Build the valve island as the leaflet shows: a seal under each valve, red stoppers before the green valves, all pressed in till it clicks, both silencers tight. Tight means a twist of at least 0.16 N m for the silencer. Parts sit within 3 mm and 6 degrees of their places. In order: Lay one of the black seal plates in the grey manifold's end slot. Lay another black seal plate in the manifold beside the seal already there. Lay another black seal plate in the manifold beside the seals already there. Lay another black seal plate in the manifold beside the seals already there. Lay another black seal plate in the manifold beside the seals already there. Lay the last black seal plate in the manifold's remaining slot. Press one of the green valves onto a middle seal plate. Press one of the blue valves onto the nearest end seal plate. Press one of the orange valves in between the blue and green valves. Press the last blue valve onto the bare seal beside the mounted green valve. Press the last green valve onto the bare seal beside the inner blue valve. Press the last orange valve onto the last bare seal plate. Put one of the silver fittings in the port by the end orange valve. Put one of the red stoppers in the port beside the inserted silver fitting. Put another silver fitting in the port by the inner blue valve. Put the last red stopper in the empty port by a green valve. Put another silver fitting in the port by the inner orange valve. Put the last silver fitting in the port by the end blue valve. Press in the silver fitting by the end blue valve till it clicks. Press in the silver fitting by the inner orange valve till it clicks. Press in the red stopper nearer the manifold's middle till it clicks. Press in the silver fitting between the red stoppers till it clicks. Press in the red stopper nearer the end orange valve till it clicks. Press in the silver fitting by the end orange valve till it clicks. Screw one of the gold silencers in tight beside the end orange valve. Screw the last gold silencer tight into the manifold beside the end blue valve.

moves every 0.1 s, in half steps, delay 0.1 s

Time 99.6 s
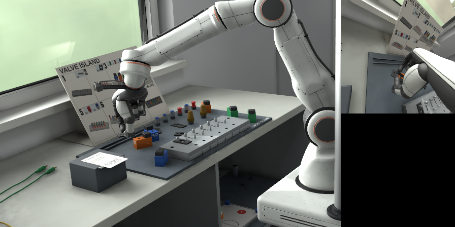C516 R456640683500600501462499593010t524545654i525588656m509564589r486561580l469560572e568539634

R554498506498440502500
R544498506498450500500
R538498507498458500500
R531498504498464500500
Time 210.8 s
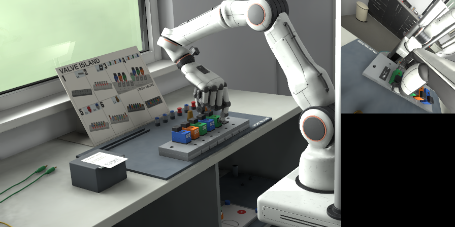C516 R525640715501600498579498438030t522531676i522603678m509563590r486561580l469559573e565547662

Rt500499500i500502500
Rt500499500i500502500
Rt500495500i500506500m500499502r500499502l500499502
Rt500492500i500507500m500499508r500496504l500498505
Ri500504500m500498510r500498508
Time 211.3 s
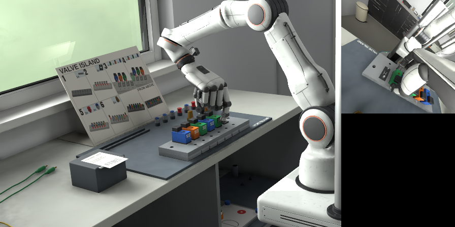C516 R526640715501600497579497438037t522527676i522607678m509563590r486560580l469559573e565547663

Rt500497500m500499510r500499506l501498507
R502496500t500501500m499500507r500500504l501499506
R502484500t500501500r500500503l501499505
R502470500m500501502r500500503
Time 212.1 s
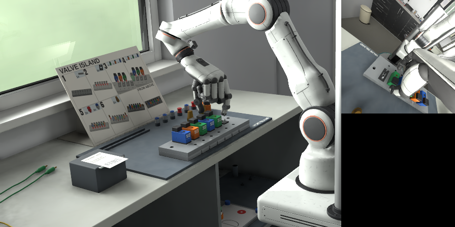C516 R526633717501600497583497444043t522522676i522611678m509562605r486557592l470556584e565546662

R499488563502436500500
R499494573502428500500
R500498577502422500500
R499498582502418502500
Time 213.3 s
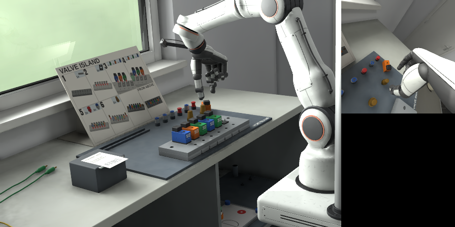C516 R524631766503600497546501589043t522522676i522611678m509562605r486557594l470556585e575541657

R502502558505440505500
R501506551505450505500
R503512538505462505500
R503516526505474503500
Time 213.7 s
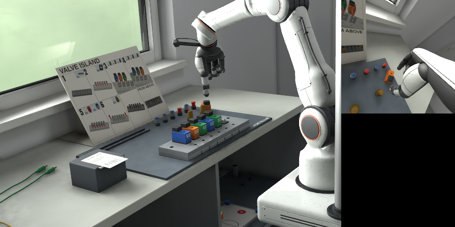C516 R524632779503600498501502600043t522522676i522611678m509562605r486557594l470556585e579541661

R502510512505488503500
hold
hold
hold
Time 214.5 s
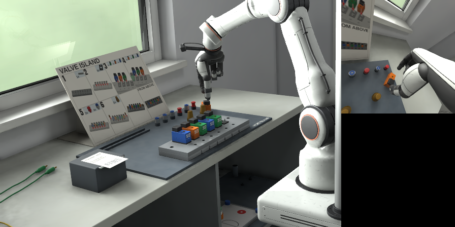C516 R523637782500600500488500599043t522522676i522611678m509562605r486557594l470556585e580542663

R497532496
R500534498
R502530498
R502520500
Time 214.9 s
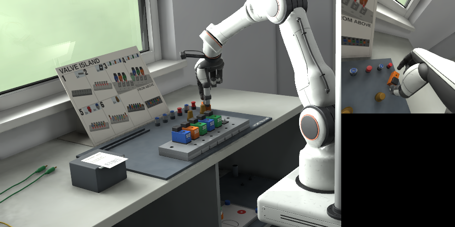C516 R523644782500600500488500599043t522522676i522611678m509562605r486557594l470556585e579543664

R502512500
R502510498
hold
hold
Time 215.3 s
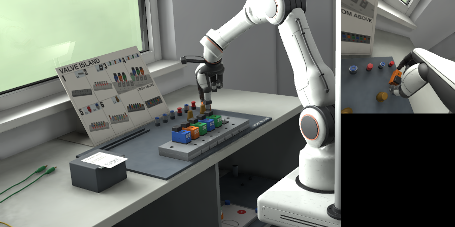C516 R523648782500600501488499599043t522522676i522611678m509562605r486557594l470556585e578544666

hold
Rt500506500i500496500
hold
Ri500496500
Rt500504500i500496500
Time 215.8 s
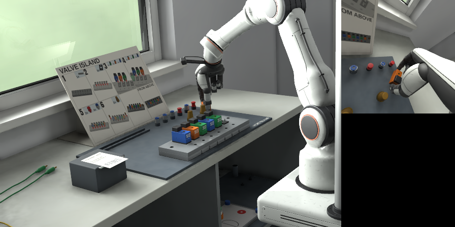C516 R523648782500600501488499599037t522526676i522608678m509562605r486557594l470556585e578544666

Rt500504500i500496500
Rt499499500i499496500
Ri500496500
Rt500506499i500494499r500500499
Rt502523496i502480496m500500497r500500496l500500497
Rt503536491i504467491m500500495
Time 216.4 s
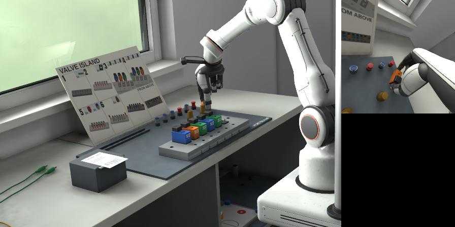C516 R523648782500600501488499599033t521528676i522603678m509562605r486557594l470556585e578544666

Rt503539489i505463488r500500496l501501496
Rt503540489i505462488m500500495r500500496l501501496
Rm500500496r500500496
Rm500500496r500501496l500501497
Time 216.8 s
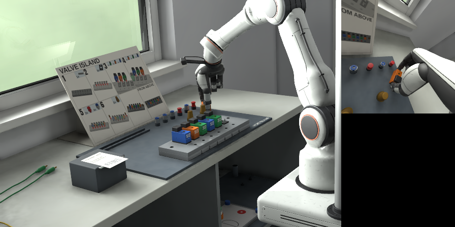C516 R523648782500600501488499599029t521531676i522601678m509562599r486557588l470557580e578544666

Rt504539488m500500496r499501496l500501497
R502490500m500500496r499501496l500501497
R502474500m500500496r500501496l500501497
R501454496500504500500m500501496r500501497l500501497
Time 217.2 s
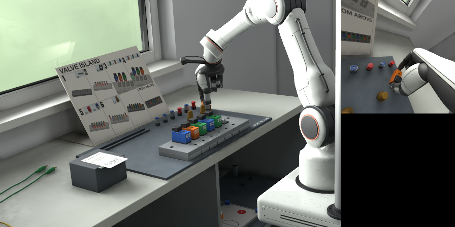C516 R523648782500600500488500599029t521531676i521601678m509562593r486558583l470558576e578544665

R502440489500510500500
R502442477500524500500m500502498r499502498
R503452463498540500500
R505466450498554498500
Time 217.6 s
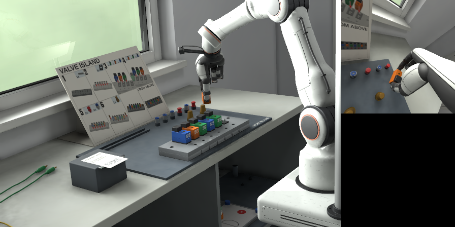C516 R523637780499600501497499600030t521531676i521602678m509563589r486559580l469559573e579541661

R510480443499564496500
R509492439499570496500
R509498435497572496500
R509500435495572497500
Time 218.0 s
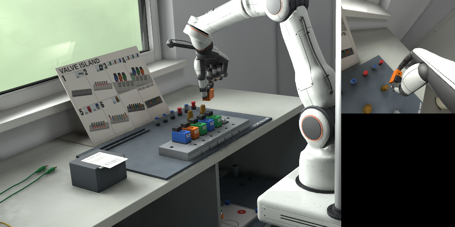C516 R525632769499600501542499591030t521531676i521602678m509564589r485560579l469559573e577540656

R511500437495572497500
R511500437495572497500
R511502435495574497500
R511502435495572497500
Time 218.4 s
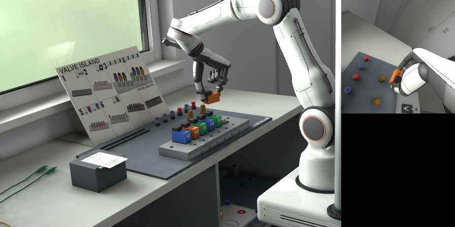C516 R527631756500600501583499556030t521531676i521602678m509564589r485560579l469559573e571543658

R511502435495572497500
R513500435496574499500
R513500435496572499500
R511502439496568499500
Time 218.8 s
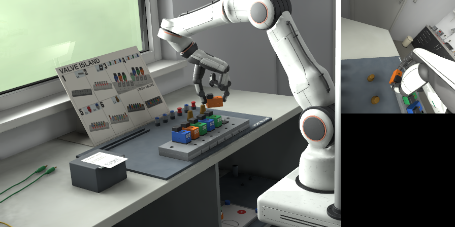C516 R529631742501600501600499505030t521531676i521602678m509564589r485560579l469559573e567546661

R510502443494564499500
R511504449494558499500
R511506457496550501500
R508510464496538501500t503539489r500501500
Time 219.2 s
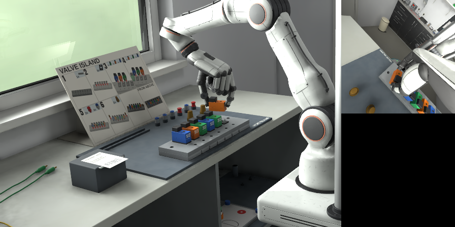C516 R532631730501600500591499458030t521531676i521602678m509564589r485560579l469559573e567547664

R507514472496530501500
R505514483498518498500
R503506491498508500500
R501500496498502500500
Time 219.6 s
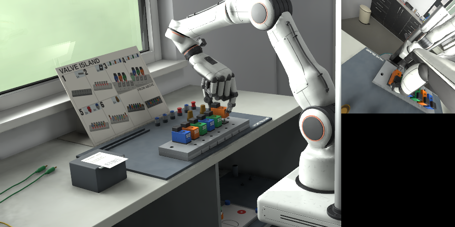C516 R533634724501600499579498439030t521531676i521601678m509564589r486561580l469559573e568547664

hold
hold
R500500500496498501500
R500502502494498501500
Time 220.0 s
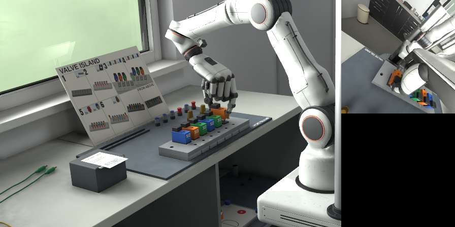C516 R533635724501600498579498438030t521531677i521601678m509564589r486561580l469559573e568547665

R500506502
R502508500
R502510498
R502510498
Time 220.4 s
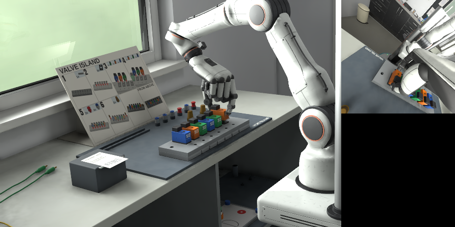C516 R532636724501600495579496439030t521531677i521601678m509564589r486561580l469559573e567548666

Rt502540488
hold
hold
R502508498
R502514498
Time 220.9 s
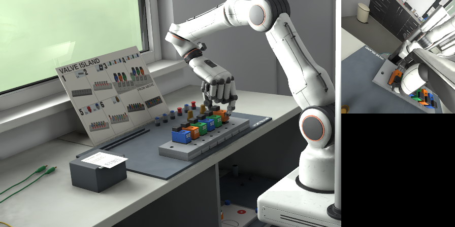C516 R532637724501600496579497439030t521531677i521601678m509564589r486561580l469559573e567548666

R502518500
R500524500
R500528498t505539488
R498528498
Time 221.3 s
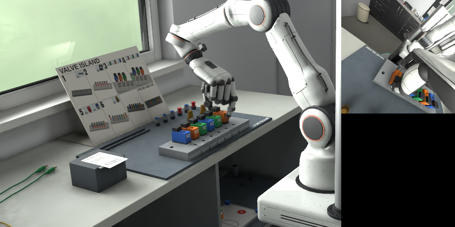C516 R532639724501600496579497439030t520531676i521602678m509564589r486561580l469559573e566548667

hold
R500524500
R502516498
R502506498
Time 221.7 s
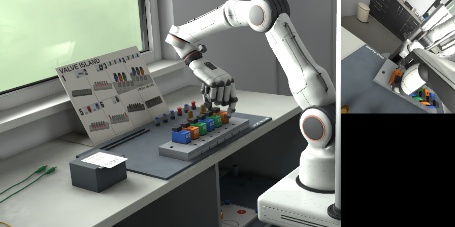C516 R532639724501600496579497439030t520532676i521602677m509564589r486561580l469559573e566548667

R504500497
R504496497
hold
hold
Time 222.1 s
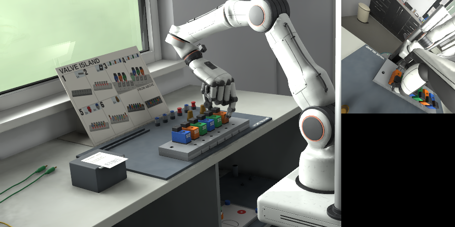C516 R532638724501600495579497439030t521531676i521602678m509564589r486561580l469559573e567548666

hold
R502500498t503530492i504471492
Rt501510498i501490498
Rt500499500i500501500
Rt500499500i500501500
Rt500499500i500502500
Rt500499500i500502500
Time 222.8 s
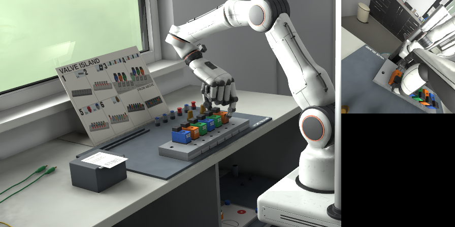C516 R532639724501600495579497439034t521529676i521604678m509564589r486561580l469559573e567548666

Rt500494500i500505500m500499503r500499502l500499502
Rt500491500i500507500m500499508r500498506l500500504
Rt501494500i500505500m500499508r500498505l500499505
Rt501498500i500502500m500500509r500498509
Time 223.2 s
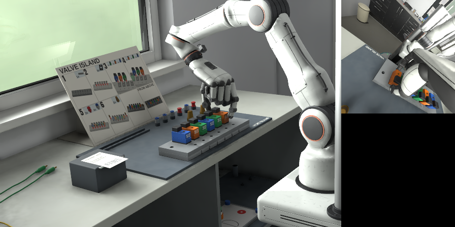C516 R532639724501600495579496439044t521522676i521610678m509563595r486559584l468559576e567548667

R502496500m500499508l502496505
R502484500t500501500m500499506r500499506l502497505
R502472500m500499503r500500503l501498504
R502466498m500500502r500500502l500500502
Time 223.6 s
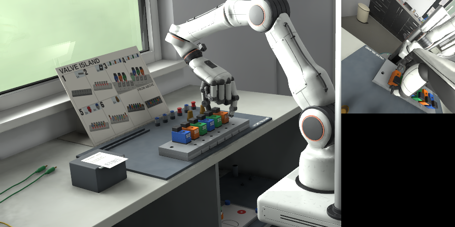C516 R532637724501600495579496439044t522521676i521611678m509562604r486557592l470555582e567548666

R502468498l500501502
R502466500
R502464500
R502476498
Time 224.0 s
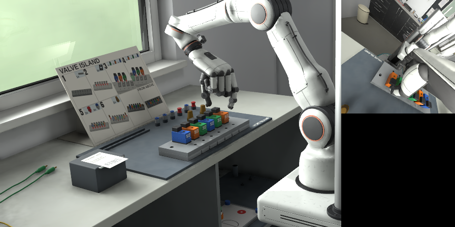C516 R532629724501600495579497439043t521522676i521611678m509562606r486557594l470556584e568547665

hold
hold
hold
hold
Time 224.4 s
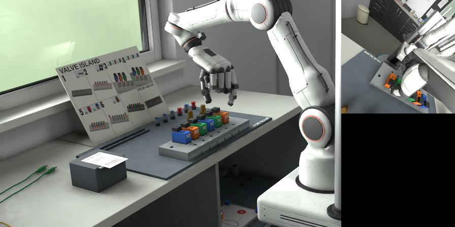C516 R532627724501600495579496439043t521522676i521611678m509562606r486557594l470556584e568547665

R502498500t500496501i501506502m500500506
Rt500485502i504517502m499502528
Rt500473501i509528501m498531558
Rt501474499i508527498m500576561
Rt500479497i508515498m502572537
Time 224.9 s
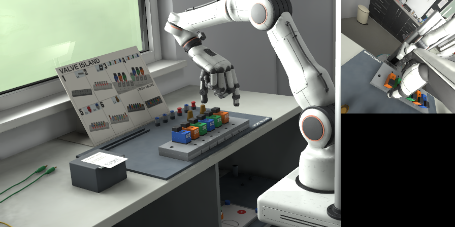C516 R532627724501600495579496439088t521499678i528637680m507580657r486557594l470556584e568547665

Ri504507498m502550509
Rm501521500
Rm500509499
R500498500500498500500t500502501i500496501m500497500
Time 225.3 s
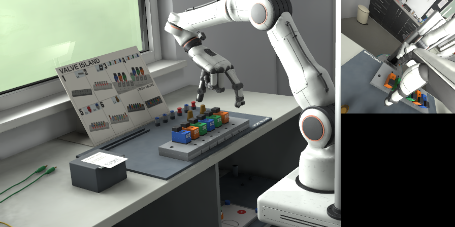C516 R532627724501600495579496439136t521484675i533648677m509648678r486557594l470556584e568547665

R493498505500486500500t500508502i500490501m500489500
R482500511500470500500t500512502i500488501m500489500
R471500519500456502500t500513501i501490500m500489500
R464498525502444502500i501490500m500489500
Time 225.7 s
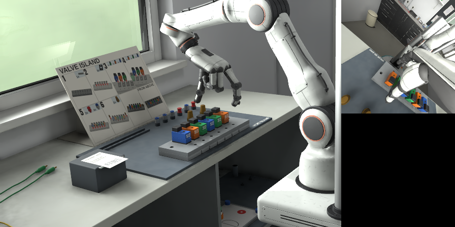C516 R530628726502600495588496452122t521494677i533636679m509637678r486557594l470556584e566548665

R457498530502430502500i500491499m500488500
R449498534503420504500t500504498i500491499m500488499
R444498537503414504500t500509500i500490500m500488500
R442496539505410503500t500511500i500487500m500488500
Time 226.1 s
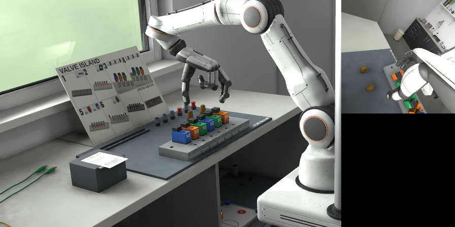C516 R519628733502600495600498504098t521503677i534623678m509621678r486557594l470556584e562548662

R442496539505408505500t500511500i500488500m500488500
R442494539505408505500t500510500i500488500m500488500
R442496539505410505500t500510500i500488500m500488500
R442496539505408505500t500510500i500488500m500488500
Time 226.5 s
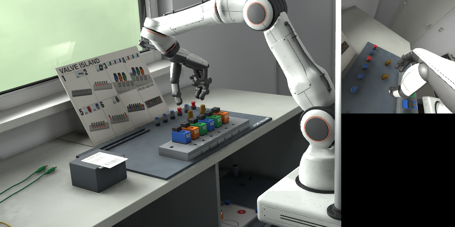C516 R507628742503600497575499566068t521517677i534607678m509605678r486557594l470556584e563545656

R444496539503408508500t500510500i500488500m500488500
R446496538503410508500t500511500i500495500m500495500
R450498536505418507500t500512500i500495500m500496500
R453500533505424507500t500512500i500496500
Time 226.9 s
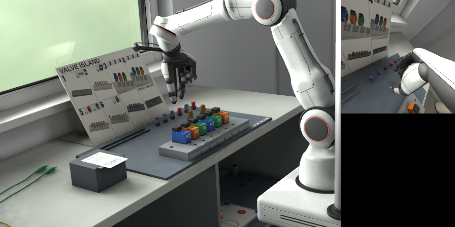C516 R494628750504600498516501599042t521530677i534594678m509593678r486557594l470556584e569542653

R462506527503436506500t500503499i500497499m500497499
R472512523501446506500t501514496i499491498m500492497r500500497l501500498
R480520516501462506500t500504500i500500501m500499500r499500500l501500500
R490524512503478506500t501511498i499497499m500497499r500500499l500500499
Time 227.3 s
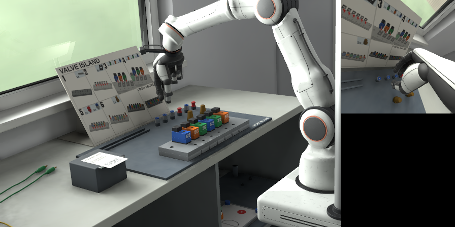C516 R485632756503600499468502595021t522545675i533587677m509587676r486557592l470556583e570542656

R495518505503490506500t499495502i500504501m500504502r500500501l500500501
Rt499497501m500503501r500500501
hold
hold
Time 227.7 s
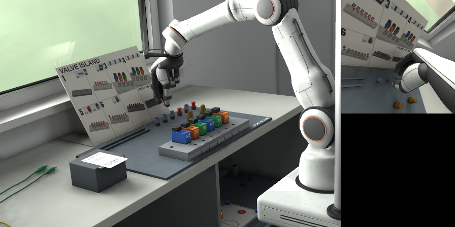C516 R484634757501600501464500593027t521543676i533590678m509590678r486557594l470556584e571542657

R500510498500500502500
R497522496498498502500
R497528496
R498526498
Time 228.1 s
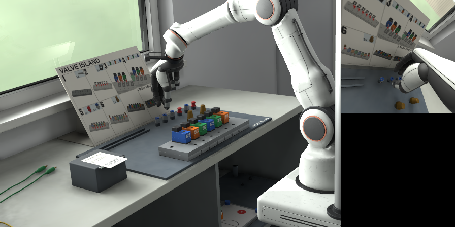C516 R484637757500600500463500593027t521542676i533591678m509591678r486557594l470556584e570543657

R500528498
R502532498
R502528498
R502520500
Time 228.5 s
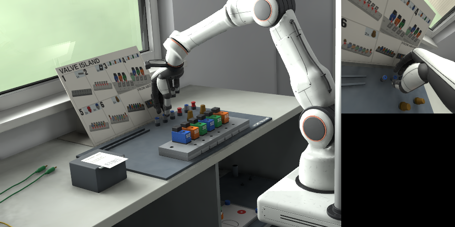C516 R483644757500600500463500593027t521542676i533591678m509591678r486557594l470556584e569544658

R502514500
R502510500
hold
hold
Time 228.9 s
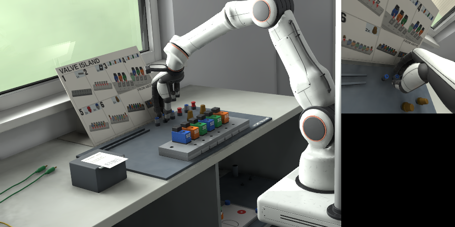C516 R483647757500600500463500593027t521542676i533591678m509591678r486557594l470556584e568544659

Rt500503500i500497500m500497500
Rt500505500i500494500m500495500
Ri500494500m500495500
Rt500504500i500494500m500495500
Rt500504500i500494500m500495500
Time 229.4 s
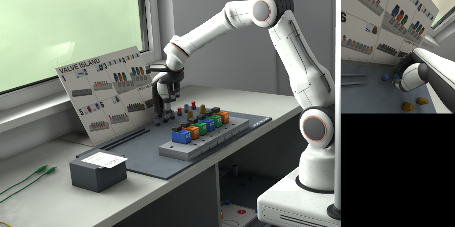C516 R483647757500600500463500593018t521547676i533585678m509586678r486557594l470556584e568544659

Ri500494500m500495500
Rt500504500i500494500m500495500
Rt500501500i500498500m500499500
Rt500506498i499497498m500498498r500500499l500500499
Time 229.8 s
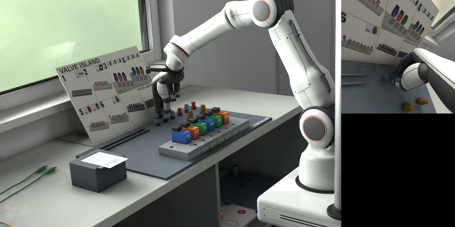C516 R483647757500600500463500593010t521549677i534579679m509581679r486557594l470556584e568544659

Rt501512496i499496497m500495497r500500496l501500496
Rt501514495i499494497m500493496
Rt501509498i499496499m500495498r500500496l501501496
Rt500508498r500500496l501501496
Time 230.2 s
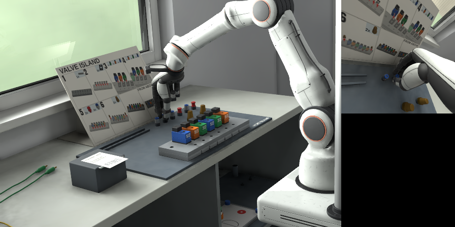C516 R483647757500600500463500593008t522551676i534578678m509581678r486557590l470556581e568544659

Rr500501496
Ri499495498m499495498r500501496l500501497
R502496500r500501496l500501497
R502482500
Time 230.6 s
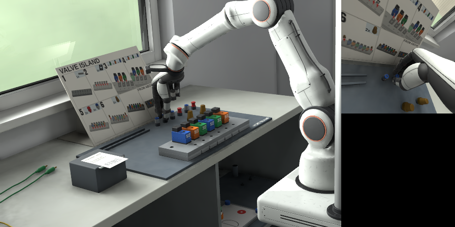C516 R483647757500600500463500593008t522551676i534578678m509581678r486557585l470557577e568544659

R502462498i499496499r500501497l500501497
R502440498t501509497r500501497
R505428495500502500500r499502498l500501498
R525422483500512500500
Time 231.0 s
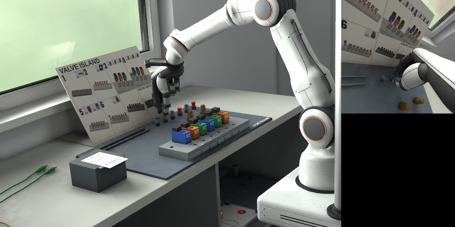C516 R483640757500600500463500593008t522551676i534578678m509581678r486558581l469559573e570543658

R549428467500526500500t500509497i499495498r499502499
R570446451500538500500t500510497m500494498r500502499
R584474438500546498500t500511497i499494498m500494497
R592492435499550496500t501512496
